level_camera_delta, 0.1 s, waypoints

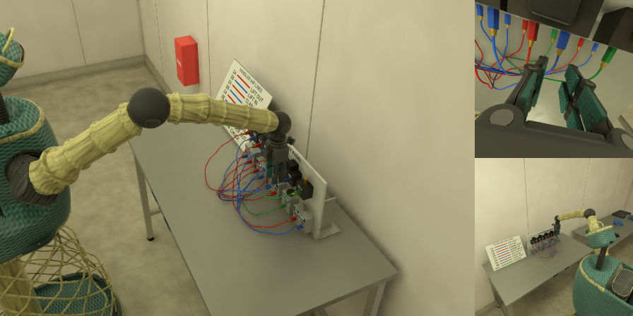R 142 1132 1350, 0 100 0, 41 0 -91, 29. Base. Camera 1368, 0 61 79, 100 0 0

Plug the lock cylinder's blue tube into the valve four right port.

R476480490500500500500 B500500501
